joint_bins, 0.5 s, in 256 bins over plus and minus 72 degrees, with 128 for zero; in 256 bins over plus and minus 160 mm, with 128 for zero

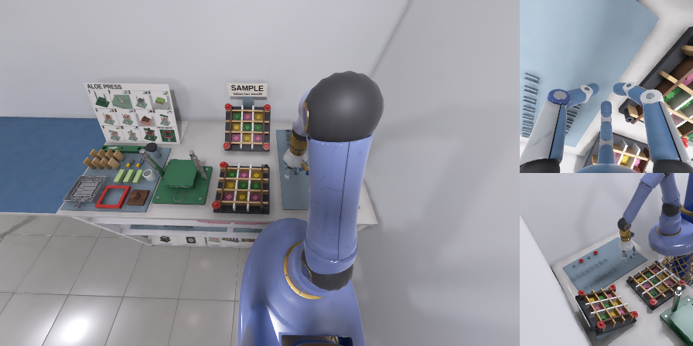R joints -25 22 -24 124 15 37 -100, 431 26 97, 0 1 -100, 1 100 1, 26, tips 0 -21 147, 18 10 147, -18 10 147. Torso joints 523. Base. Head 1 57. Camera 10 152 734, 54 1 -84, 2 -100 0

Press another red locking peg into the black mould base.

157 141 128 106 131 139 101 46 128 128 128 128 128 128 128 128 128 127 128 128 128 128 128
